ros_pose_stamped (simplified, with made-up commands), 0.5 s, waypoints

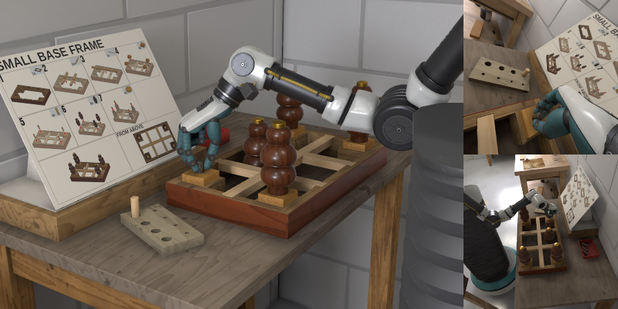R 558 -279 85, 0 0 -100, 92 38 0, 8, tips 15 34 124, 24 58 126, 6 57 125, -10 40 60, -21 40 54. Base. Camera 179 951 566, 23 -91 -34, -97 -24 -1
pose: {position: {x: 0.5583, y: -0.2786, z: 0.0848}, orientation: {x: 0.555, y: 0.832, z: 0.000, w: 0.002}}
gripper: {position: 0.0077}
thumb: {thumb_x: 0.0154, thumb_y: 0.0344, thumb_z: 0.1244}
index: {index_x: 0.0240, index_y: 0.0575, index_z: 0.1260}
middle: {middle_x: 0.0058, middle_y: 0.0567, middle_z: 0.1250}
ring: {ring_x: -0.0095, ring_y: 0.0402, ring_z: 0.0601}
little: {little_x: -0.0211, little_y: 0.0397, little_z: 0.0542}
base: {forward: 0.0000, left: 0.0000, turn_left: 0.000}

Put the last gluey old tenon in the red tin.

pose: {position: {x: 0.5584, y: -0.2793, z: 0.0875}, orientation: {x: 0.392, y: 0.920, z: -0.001, w: 0.000}}
gripper: {position: 0.0000}
thumb: {thumb_x: 0.0165, thumb_y: 0.0478, thumb_z: 0.1202}
index: {index_x: 0.0219, index_y: 0.0496, index_z: 0.1231}
middle: {middle_x: 0.0057, middle_y: 0.0525, middle_z: 0.1232}
ring: {ring_x: -0.0105, ring_y: 0.0419, ring_z: 0.0566}
little: {little_x: -0.0213, little_y: 0.0415, little_z: 0.0512}
